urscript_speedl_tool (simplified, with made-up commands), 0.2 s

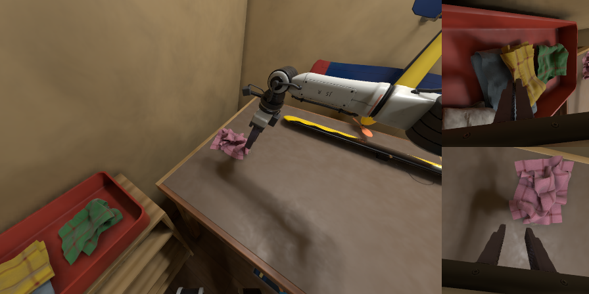R 121 405 435, -17 98 11, 53 0 85, 40. L -546 454 -30, 40 72 57, 41 -69 59, 4. Base. Head 0 45. Camera 1307, 0 71 71, 100 0 0

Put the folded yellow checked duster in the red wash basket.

right: speedl(in_tool([0.000, 0.000, 0.000, 0.00, 0.00, 0.00]), a=5)
right: rq_move(176)
left: speedl(in_tool([0.000, -0.044, -0.003, 0.12, -0.01, 0.00]), a=5)
left: rq_move(253)
set_base([0.000, 0.000, 0.00])
set_head([0.00, 0.00])
